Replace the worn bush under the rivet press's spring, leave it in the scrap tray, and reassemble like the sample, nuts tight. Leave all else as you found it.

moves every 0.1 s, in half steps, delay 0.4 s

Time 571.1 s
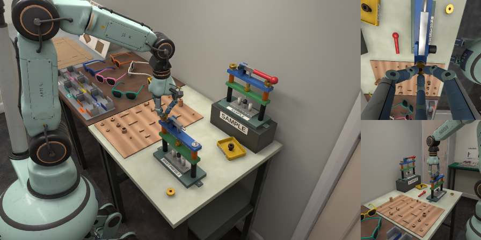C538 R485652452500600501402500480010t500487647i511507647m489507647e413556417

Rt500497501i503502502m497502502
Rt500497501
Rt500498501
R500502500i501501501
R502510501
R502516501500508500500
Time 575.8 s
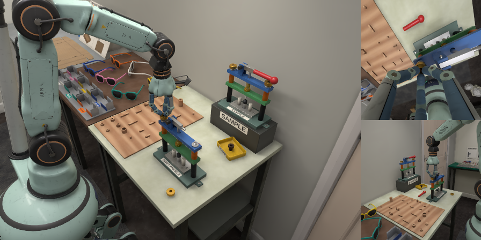C538 R486652452501600500490500401007t500489647i510506647m490506647e413556417

R500500500500380500500
R500500500500382500500
R500500500498382499500
R500500500498380499500
R500500500500378500500
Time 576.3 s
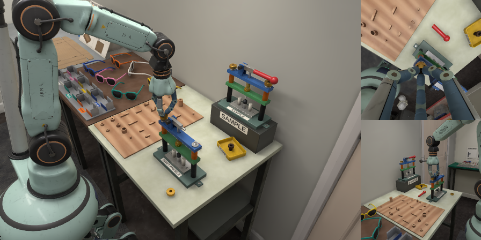C538 R486652452501600500579500439007t500489647i510506647m490506647e413556417

R500500500500380500500
R500500500500382500500
R500500500500382500500
R500500500500380500500
R500500500498378499500
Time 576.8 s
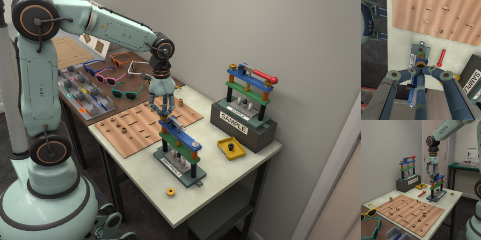C538 R486652452501600500584499554007t500489647i510506647m490506647e413556417

R500500500498380499500
R500500500500382500500
R500500500500382500500
R500500500498378499500
R500500500498380499500
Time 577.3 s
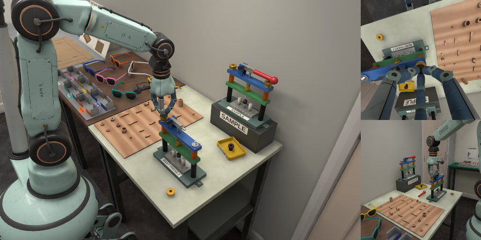C538 R485652452501600500499500600007t500489647i510506647m490506647e413556417

R500500500500380500500
R500500500500380500500
R500502500500386500500
R500510500500430500500
R500516500500482500500
